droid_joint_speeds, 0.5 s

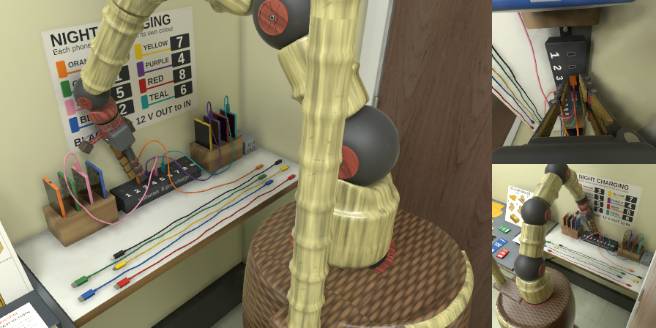R joints -11 33 29 78 -29 43 123, 670 25 80, 4 -33 -94, 100 0 4, 24. Torso joints 260. Base. Camera -239 533 695, 60 -62 -51, -72 -70 0

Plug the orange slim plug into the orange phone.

[0.02, -0.18, -0.07, 0.08, 0.08, 0.14, -0.14, 0.82, 0.000, 0.000, 0.000, 0.000]
